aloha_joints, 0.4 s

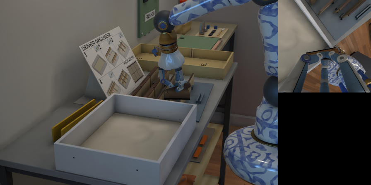R joints -35 11 -43 109 -4 71 162, 404 -71 163, -16 -18 -97, -97 -17 20, 0, tips 0 -5 145, 4 4 146, -10 5 145. Torso joints 484. Camera 368 1355 696, 11 -93 -36, -99 -12 0
[-0.607, 0.184, -0.755, 1.909, -0.077, 1.238, 2.831, 0.00, 0.000, -0.005, 0.145, 0.004, 0.004, 0.146, -0.010, 0.005, 0.145, 0.484]

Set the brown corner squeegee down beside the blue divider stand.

[-0.477, 0.128, -0.815, 2.047, -0.255, 1.055, 2.476, 0.33, 0.000, 0.025, 0.121, -0.032, -0.019, 0.105, 0.027, -0.016, 0.108, 0.484]
